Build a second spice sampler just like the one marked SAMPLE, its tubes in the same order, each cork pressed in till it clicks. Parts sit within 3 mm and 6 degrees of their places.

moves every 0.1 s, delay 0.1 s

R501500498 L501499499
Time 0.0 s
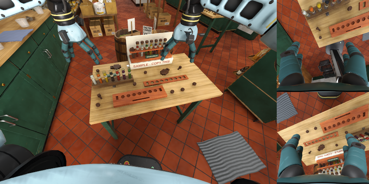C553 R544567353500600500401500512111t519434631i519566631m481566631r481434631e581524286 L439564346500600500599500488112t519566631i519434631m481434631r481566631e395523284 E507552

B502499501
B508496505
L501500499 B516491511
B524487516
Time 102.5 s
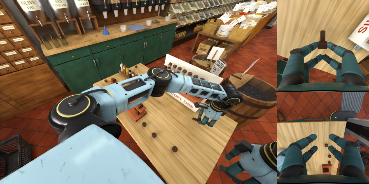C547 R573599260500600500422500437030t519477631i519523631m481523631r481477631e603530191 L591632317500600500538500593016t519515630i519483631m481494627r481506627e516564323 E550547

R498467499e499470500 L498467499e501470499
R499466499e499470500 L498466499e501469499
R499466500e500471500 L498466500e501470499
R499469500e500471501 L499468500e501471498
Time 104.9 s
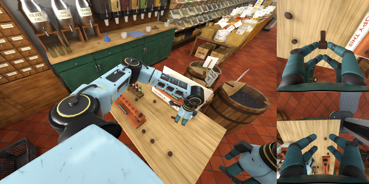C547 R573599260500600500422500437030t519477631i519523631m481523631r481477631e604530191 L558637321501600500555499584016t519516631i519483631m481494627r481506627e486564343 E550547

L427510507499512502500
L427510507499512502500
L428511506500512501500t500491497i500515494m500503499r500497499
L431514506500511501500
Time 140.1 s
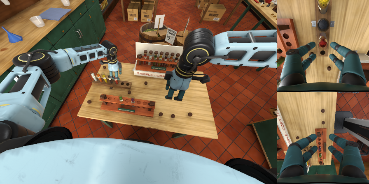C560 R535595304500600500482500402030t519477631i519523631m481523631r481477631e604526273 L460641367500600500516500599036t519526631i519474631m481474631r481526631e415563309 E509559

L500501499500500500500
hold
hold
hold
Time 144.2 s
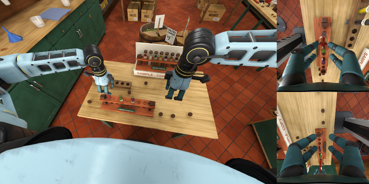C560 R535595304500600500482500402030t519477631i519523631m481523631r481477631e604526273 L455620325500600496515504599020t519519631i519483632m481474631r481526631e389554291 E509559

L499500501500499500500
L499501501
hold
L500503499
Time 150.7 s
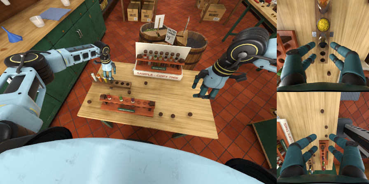C560 R566595306500600500482500402030t519477631i519523631m481523631r481477631e620535251 L449642369500600500516500599034t519525631i519474631m481474631r481526631e410563307 E509559

Lt500497500i500507500
hold
Lt500498500i500508499
Lt500496500i500508499
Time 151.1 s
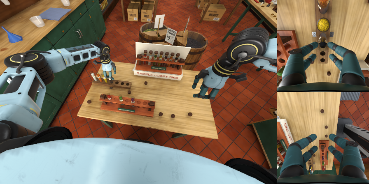C560 R566595306500600500482500402030t519477631i519523631m481523631r481477631e620535251 L449642369500600500516500599022t519520631i519481632m481474631r481526631e410563307 E509559

Lt500495500i500509498
Lt500493499i500510497
Lt500492498i500511496
Lt500492497i500512496
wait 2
L500486499
L500472499
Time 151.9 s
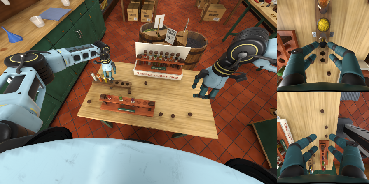C560 R566595306500600500482500402030t519477631i519523631m481523631r481477631e620535251 L449642369499600500516500599020t519519631i519483632m481474631r481526631e410562307 E509559

L500453499
L502442497
L512441489
L524447479499500500500
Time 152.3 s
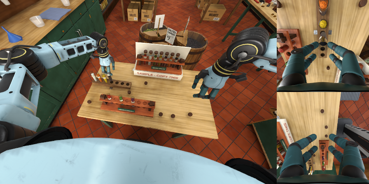C560 R566595306500600500482500402030t519477631i519523631m481523631r481477631e620535251 L449628369500600501516499599020t519519631i519483632m481474631r481526631e408558306 E509559

L538460468
L546471461
L551480457
L554483455498500500500
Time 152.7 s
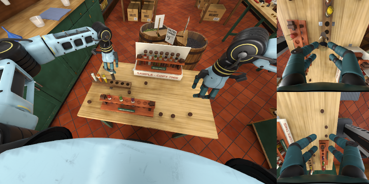C560 R566595306500600500482500402030t519477631i519523631m481523631r481477631e620535251 L461615360499600500516500599020t519519631i519483632m481474631r481526631e406552306 E509559

L555485454
L555485454e522493512
L554486454e526493512
L554486455e528492512
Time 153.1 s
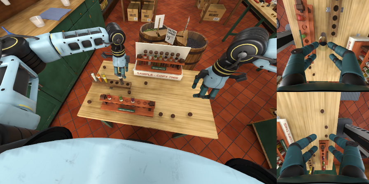C560 R566595306500600500482500402030t519477631i519523631m481523631r481477631e620535252 L478611346499600499516501599020t519519631i519483632m481474631r481526631e410551308 E509559

L554487454
L555488454
L555491454498500499500
L554496454
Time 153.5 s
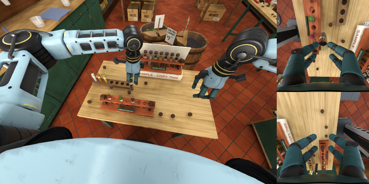C560 R566595306500600500482500402030t519477631i519523631m481523631r481477631e620535252 L495607332499600499516501599020t519519631i519483632m481474631r481526631e420549312 E509559

L551507457
L545520461499500500500
L531531472
L517536483
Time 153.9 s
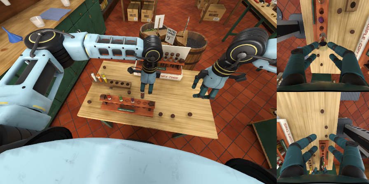C560 R566595306500600500482500402030t519477631i519523631m481523631r481477631e620535252 L511610319499600498516503599020t519519631i519483632m481474631r481526631e434550315 E509559

L506531493
L500522498
L499512499
L499506499
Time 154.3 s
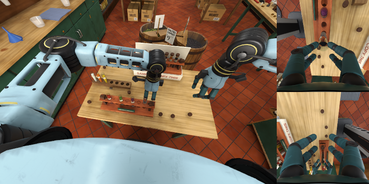C560 R566595306500600500482500402030t519477631i519523631m481523631r481477631e620535252 L514619316499600497516503599020t519519631i519483632m481474631r481526631e439554315 E509559

hold
hold
hold
hold
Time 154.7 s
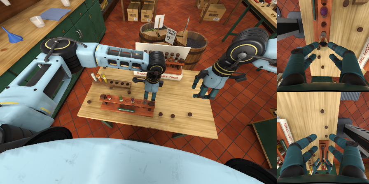C560 R566595306500600500482500402030t519477631i519523631m481523631r481477631e620535252 L514620316499600497516503599020t519519631i519483632m481474631r481526631e439555315 E509559

hold
hold
L498500499
hold
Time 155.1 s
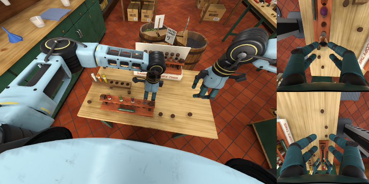C560 R566595306500600500482500402030t519477631i519523631m481523631r481477631e620535252 L514620316499600497516503599020t519519631i519483632m481474631r481526631e439555315 E509559

hold
L498499499
hold
hold
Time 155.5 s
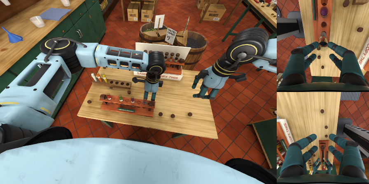C560 R566595306500600500482500402030t519477631i519523631m481523631r481477631e620535252 L514621316499600497516503599020t519519631i519483632m481474631r481526631e439555315 E509559

L498500500
L498501500
L498503500
L499505499
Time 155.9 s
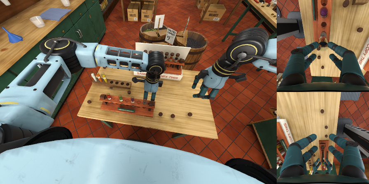C560 R566595306500600500482500402030t519477631i519523631m481523631r481477631e620535252 L514621316499600497516503599020t519519631i519483632m481474631r481526631e438555315 E509559

L499509499
L499511499
L499509499
hold
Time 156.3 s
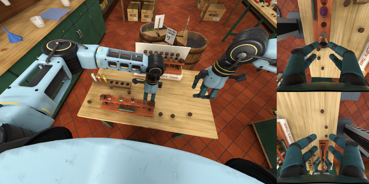C560 R566595306500600500482500402030t519477631i519523631m481523631r481477631e620535252 L514624316499600497516503599020t519519631i519483632m481474631r481526631e439556315 E509559

hold
hold
hold
L499510499
L499520499
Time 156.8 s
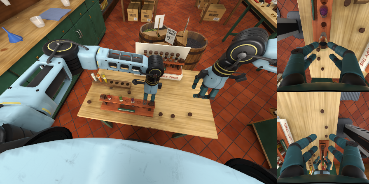C560 R566595306500600500482500402030t519477631i519523631m481523631r481477631e620535252 L514625316499600497516503599020t519519631i519482632m481474631r481526631e439557315 E509559

L499530499
L498534499
L498531499
L498526499
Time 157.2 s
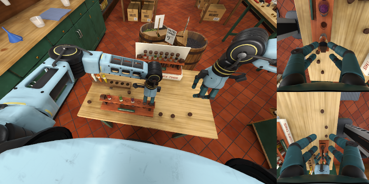C560 R566595306500600500482500402030t519477631i519523631m481523631r481477631e620535252 L514634316499600497516503599020t519519631i519482632m481474631r481526631e440561315 E509559

L499518498
L499512499
L499507499
hold
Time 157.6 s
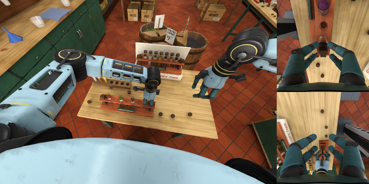C560 R566595306500600500482500402030t519477631i519523631m481523631r481477631e620535252 L514640316499600497516503599020t519519631i519482632m481474631r481526631e440564314 E509559

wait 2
Lt500499500i500502499
Lt500499500i500501500
Lt500501500i500499500m500499500r500501500
L499497499t500503500i500497500m500496500r500504500
L499486499t500505500i500496500m500494500r500506500
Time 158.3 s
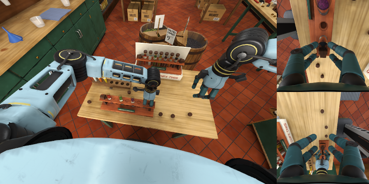C560 R566595306500600500482500402030t519477631i519523631m481523631r481477631e620535252 L514641316499600497516503599023t519520632i519481632m481474631r481526631e441565314 E509559

L496474501m500498500r500502500
L484467509t500505499i500493499m500503500r500497500
L469467520i500495499e469480501
L455476530e458481498
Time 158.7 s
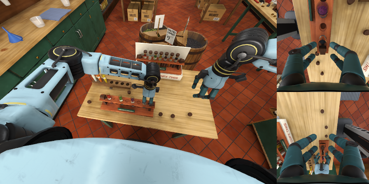C560 R566595306500600500482500402030t519477631i519523631m481523631r481477631e620535252 L512633318499600498516502599033t519525631i519476632m481472631r481528631e438562315 E509559

L446485536500500500500i500499499
L442493539
L441496540501500500500t500499500
L441497540
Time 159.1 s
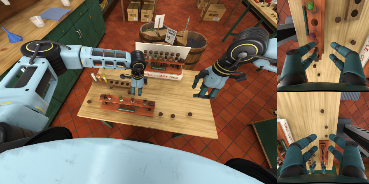C560 R566595306500600500482500402030t519477631i519523631m481523631r481477631e620535252 L496628329500600498516502599037t519527631i519474631m481474631r481526631e425557313 E509559

L441498540
L441498540
L441498541501500500500
L441498541
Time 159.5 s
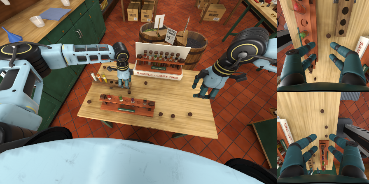C560 R566595306500600500482500402030t519477631i519523631m481523631r481477631e620535252 L477627342500600498516502599036t519526631i519474631m481474631r481526631e412555309 E509559

L441498541
L441498540
L441498540
L441500540
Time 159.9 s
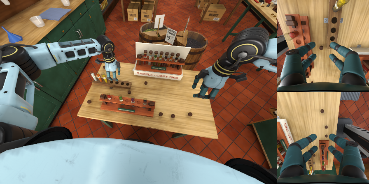C560 R566595306500600500482500402030t519477631i519523631m481523631r481477631e620535251 L459627356501600498516502599036t519526631i519474631m481474631r481526631e405555305 E509559

L443502538502500500500e497499498
L451509533
L462515525
L477517515
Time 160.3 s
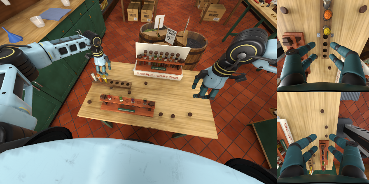C560 R566596306500600500482500402030t519477631i519523631m481523631r481477631e620535251 L441629368501600499516501599036t519526631i519474631m481474631r481526631e403556304 E509559

L489515507
L496510501
hold
L500502499
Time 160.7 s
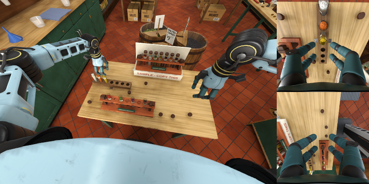C560 R566596306500600500482500402030t519477631i519523631m481523631r481477631e620535251 L437634371501600500516500599036t519526631i519474631m481474631r481526631e404558304 E509559

hold
hold
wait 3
L501499498
L502499498
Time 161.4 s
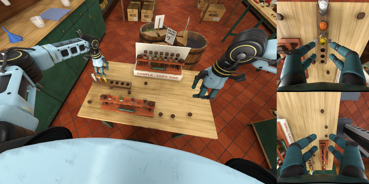C560 R566596306500600500482500402030t519477631i519523631m481523631r481477631e620535251 L437634371501600500516500599036t519526631i519474631m481474631r481526631e404558304 E509559

hold
hold
hold
hold
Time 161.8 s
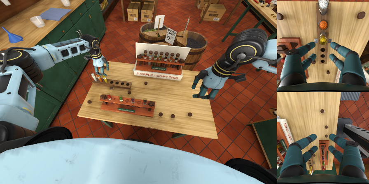C560 R566596306500600500482500402030t519477631i519523631m481523631r481477631e620535252 L437634371501600500516500599036t519526631i519474631m481474631r481526631e404558304 E509559

L501505499
L501511499500500501500
L501517499
L501520498
L500518498
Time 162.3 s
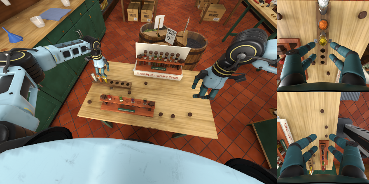C560 R566596306500600500482500402030t519477631i519523631m481523631r481477631e620535252 L438637371500600500516500599036t519526631i519474631m481474631r481526631e406559305 E509559

L500514498
L500508499
L500504499
hold
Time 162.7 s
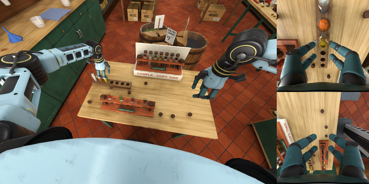C560 R566596306500600500482500402030t519477631i519523631m481523631r481477631e620535251 L438642371500600499516501599036t519526631i519474631m481474631r481526631e407562305 E509559

hold
hold
Lt500493500i500507500
Li500507501
hold
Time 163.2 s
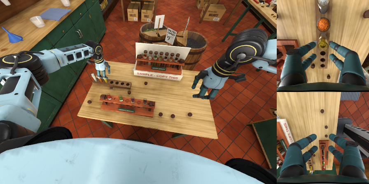C560 R566596306500600500482500402030t519477631i519523631m481523631r481477631e620535251 L438643371500600500516500599031t519523631i519476631m481474631r481526631e407562305 E509559

Lt500497500i500507500
hold
Lt500498501i500508499
Lt500497500i500510498
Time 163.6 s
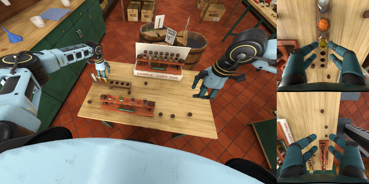C560 R566596306500600500482500402030t519477631i519523631m481523631r481477631e620535251 L438643371500600500516500599022t519520631i519481632m481474631r481526631e407562305 E509559

Lt500495500i500510497
Lt500493499i500512496
Lt500492498
Lt500491496
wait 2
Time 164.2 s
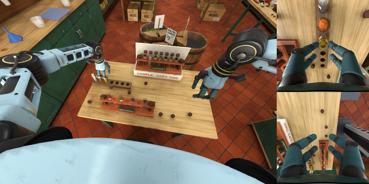C560 R566596306500600500482500402030t519477631i519523631m481523631r481477631e620535252 L438642371500600500516500599020t519519632i519483632m481474631r481526631e407562305 E509559

hold
L500486499
L500471499
L500452499
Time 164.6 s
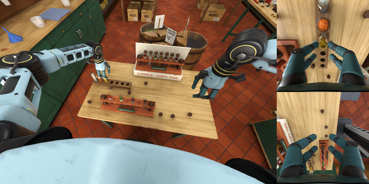C560 R566596306500600500482500402030t519477631i519523631m481523631r481477631e620535251 L438641371500600500516500599020t519519631i519483632m481474631r481526631e406560305 E509559

L502442497
L509440489
L519446478
L531458466499500500500
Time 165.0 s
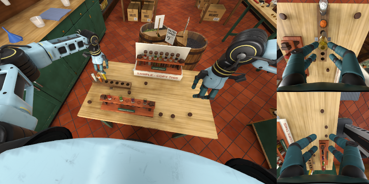C560 R566596306500600500482500402030t519477631i519523631m481523631r481477631e620535251 L439626370500600500516500599020t519518631i519483632m481474631r481526631e403555304 E509559

L539470457
L545478451498500500500
Re499500501 L547481449e500490500
L548482448
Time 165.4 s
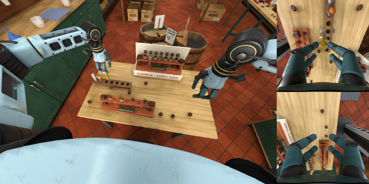C560 R566596306500600500482500402030t519477631i519523631m481523631r481477631e620535252 L449615359500600500516500599020t519518631i519483632m481474631r481526631e399551301 E509559

L547483447
L547483447498500500500
L548483447
L548484447
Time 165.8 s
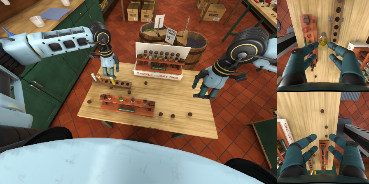C560 R566595306500600500482500402030t519477631i519523631m481523631r481477631e620535252 L464609343500600500516500599020t519518631i519483632m481474631r481526631e400548302 E509559

L547489448498500500500
L542505454
L535522461
L523536474e517512510
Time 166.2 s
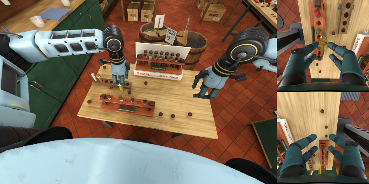C560 R566595306500600500482500402030t519477631i519523631m481523631r481477631e620535252 L480606326499600499516501599020t519518631i519483632m481474631r481526631e408547307 E509559

L511539485e510512506
L503532494e505510503
L500523497e503509501
L499513498
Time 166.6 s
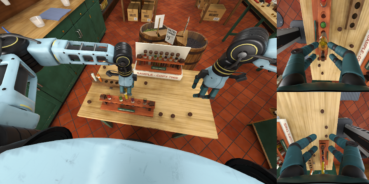C560 R566595306500600500482500402030t519477631i519523631m481523631r481477631e620535252 L485616321499600498516502599020t519518631i519483632m481474631r481526631e411550309 E509559

hold
hold
hold
L500500499
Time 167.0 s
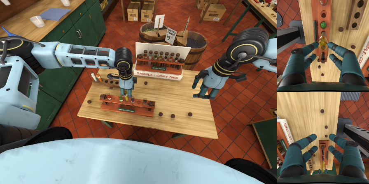C560 R566595306500600500482500402030t519477631i519523631m481523631r481477631e620535252 L485620321499600498516502599020t519518631i519483632m481474631r481526631e411551309 E509559

hold
hold
hold
hold
